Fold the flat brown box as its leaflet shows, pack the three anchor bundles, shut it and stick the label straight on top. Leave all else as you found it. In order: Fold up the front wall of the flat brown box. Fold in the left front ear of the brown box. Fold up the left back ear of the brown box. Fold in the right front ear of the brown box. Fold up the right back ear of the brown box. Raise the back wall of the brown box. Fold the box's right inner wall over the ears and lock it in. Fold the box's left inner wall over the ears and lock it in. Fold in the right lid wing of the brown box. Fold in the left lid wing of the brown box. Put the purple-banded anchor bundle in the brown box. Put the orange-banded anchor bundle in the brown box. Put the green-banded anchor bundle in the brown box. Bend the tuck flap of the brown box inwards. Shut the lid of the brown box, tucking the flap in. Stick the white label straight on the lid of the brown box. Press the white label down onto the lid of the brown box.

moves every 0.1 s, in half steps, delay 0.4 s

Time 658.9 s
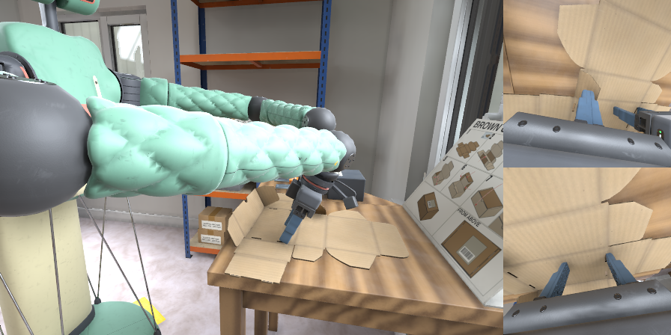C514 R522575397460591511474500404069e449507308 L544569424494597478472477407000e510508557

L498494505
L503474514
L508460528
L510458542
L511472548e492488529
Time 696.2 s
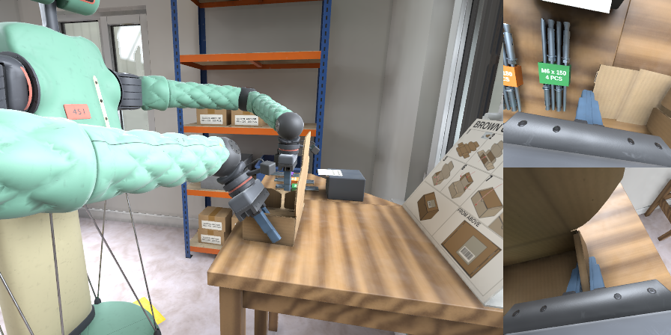C514 R516573387558580482470500405010e426506288 L533573470500600501471501404000e496497588

L479482441e527494452
L481492442
L482500448
L488514472
L495528496
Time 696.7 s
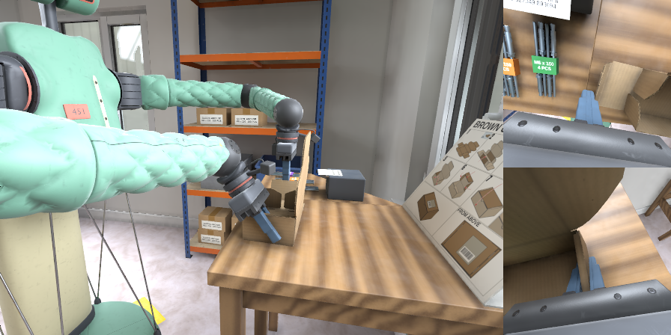C514 R516573387557580482470500405010e426506288 L530563460500600501471501404000e500493583

L502538512
L505540518
L503540519
L503538519
L502524512
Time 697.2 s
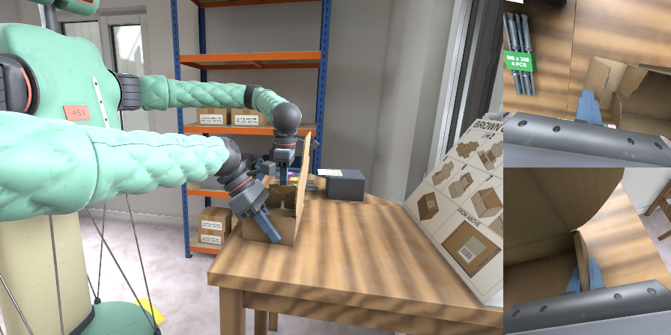C514 R516573387557580482470500405010e426507288 L527567452500600500471500404000e504494575

L499512503
L497502495
L496498488e508500485
L496494488496500500500e504500491
L495488491490500503500
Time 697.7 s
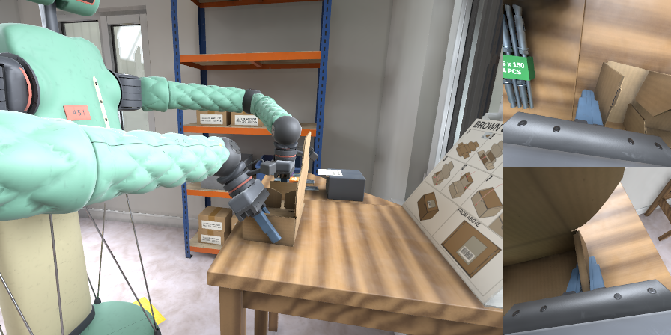C514 R516573387557580482470500405010e426507288 L529576456500600500471500404000e502499578

L494482492479500504500
L494476489467500506500
L493472486462500504500
L493470481461500502500
L490468476461498502500
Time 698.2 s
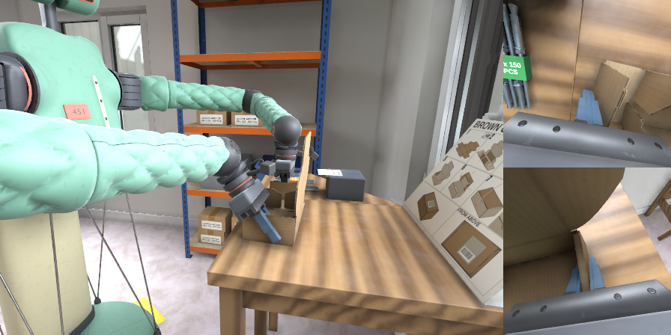C514 R516573387557580482470500405010e426506288 L528575455499600495471495404000e502499578

L489470470461496502500e476522533
L487474466461496502500e478526527
L490476467461496502500e479528524
L490476467459496503500
L489478470463496503500
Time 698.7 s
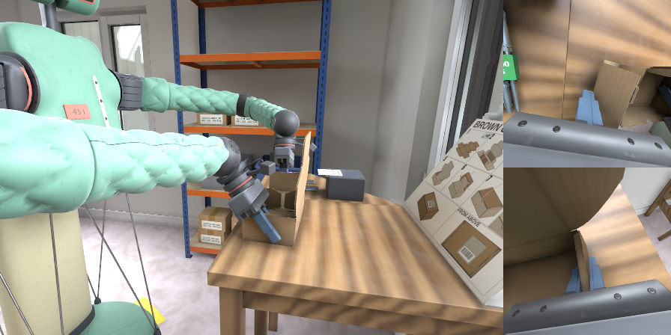C514 R516573387558580482470500405010e426506288 L528568452496593462473463411000e494504592

L493486481479496502500
L496492493
hold
hold
L497496499500500500530
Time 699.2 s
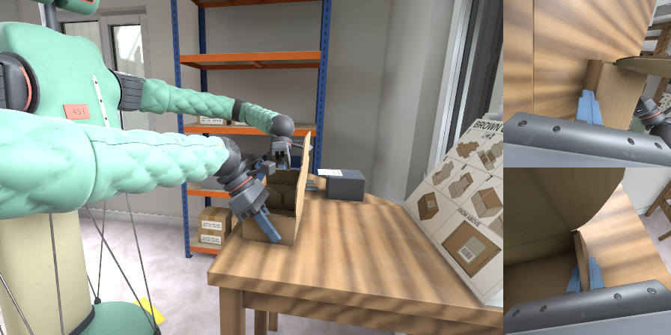C514 R516573387558580482471500404010e426506288 L525563444496574433478434428000e487511599

hold
hold
hold
L498494496497500499500
L494476483493492490500
L487462471491484482500
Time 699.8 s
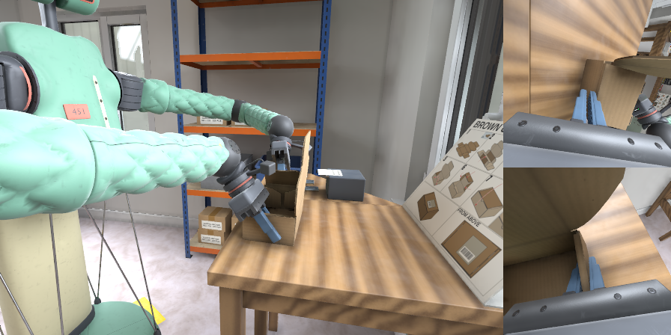C514 R516573388558580483471501404010e426506288 L525562443496574432479433429016e487511600

L485474467502484481500
L487494466514486479500
L493508470525488478500
L498514474529490478500
L504518482530492475500e542490438
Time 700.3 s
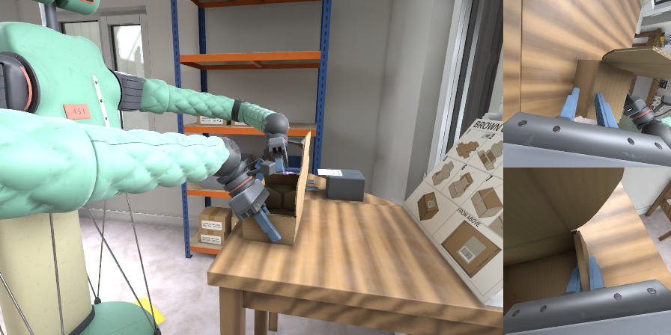C514 R516573388558580482471500404010e426506288 L524558440505571430478432430030e487511600

L511522490528492476500e537492440
L515526490528494476500e536498434
L517528489528496476500e535498432
L520530490528496476500
L522532491528496476500
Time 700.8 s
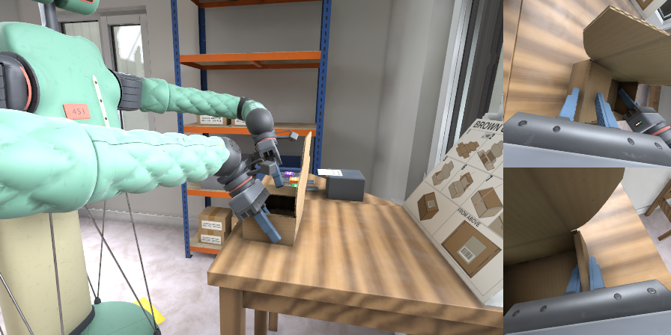C514 R516573388557580482470500405010e426506288 L523560434528580448474454415030e496508587

L525530501529498474500
L523524510525498474500
L514514511516498483500
hold
hold
